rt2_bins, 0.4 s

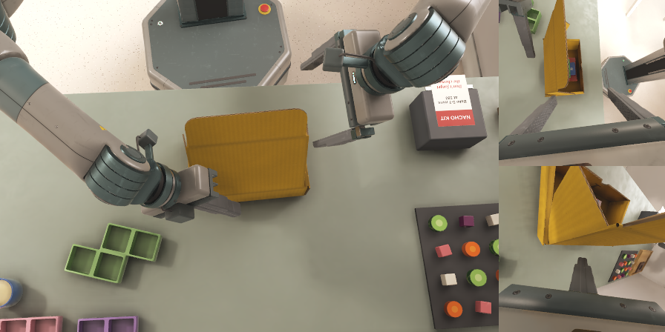R 782 -32 106, 14 58 -80, -4 81 58, 0. L 641 138 209, -19 -32 -93, -98 0 20, 126. Base. Camera 923 -28 899, -26 5 -96, 16 99 1

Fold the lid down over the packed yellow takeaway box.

0 128 128 128 128 128 128 255 127 52 128 131 132 118 3 128 128 128
